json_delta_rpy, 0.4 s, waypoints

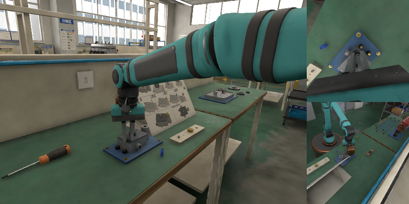R 699 -252 71, 0 0 -100, 64 77 0, 15. Camera 289 212 390, 53 -80 -28, -83 -56 4

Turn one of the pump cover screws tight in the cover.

{"arm": {"position": {"x": -0.2, "y": -0.1, "z": 0.4}, "rotation": {"roll": 0.2, "pitch": -0.3, "yaw": 56.9}}}
